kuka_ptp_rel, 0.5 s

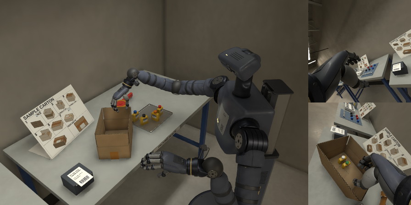R joints 58 44 -30 81 69 -83 -1, 634 -303 225, -7 14 -99, 92 38 -1, 42, tips 15 19 124, 21 76 125, 4 75 126, -13 76 121, -27 78 110. L joints 10 36 30 143 53 -70 9, 468 310 362, 73 -16 -67, -65 14 -75, 72, tips 15 -3 125, 21 -90 126, 4 -90 126, -12 -91 122, -27 -91 108. Torso joints 651. Base. Camera 473 991 1088, -2 -84 -54, -100 4 -2

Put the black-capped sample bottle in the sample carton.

R: PTP_REL {A1 -8.38, A2 10.14, A3 10.21, A4 -2.09, A5 18.25, A6 -4.85, A7 -20.98}
R: GRIP(51.9)
R: SET_thumb({thumb_x -0.1, thumb_y -4.0, thumb_z 0.0})
R: SET_index({index_x 0.0, index_y 4.2, index_z 0.0})
R: SET_middle({middle_x 0.0, middle_y 4.3, middle_z -1.0})
R: SET_ring({ring_x 0.0, ring_y 4.2, ring_z 0.0})
R: SET_little({little_x 0.0, little_y 4.3, little_z 0.1})
L: PTP_REL {A1 0.02, A2 0.01, A3 0.01, A4 0.05, A5 0.00, A6 -0.04, A7 0.04}
L: GRIP(72.5)
